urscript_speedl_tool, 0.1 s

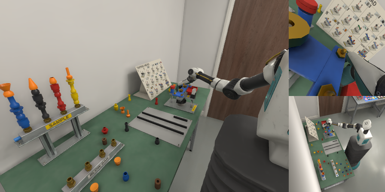R 313 487 1021, 0 100 0, -85 0 53, 21, tips 16 30 124, 24 66 125, 6 65 125, -10 40 65, -21 39 59. Base. Camera 510, -1 44 90, 100 1 0

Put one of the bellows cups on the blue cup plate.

speedl(in_tool([-0.001, 0.000, -0.139, 0.00, 0.00, 0.00]), a=5)
rq_move(246)
set_thumb([0.000, 0.000, 0.000])
set_index([0.000, 0.000, 0.000])
set_middle([0.000, 0.000, 0.000])
set_ring([0.000, -0.001, -0.011])
set_little([0.000, 0.000, 0.000])
set_base([0.000, 0.000, 0.00])
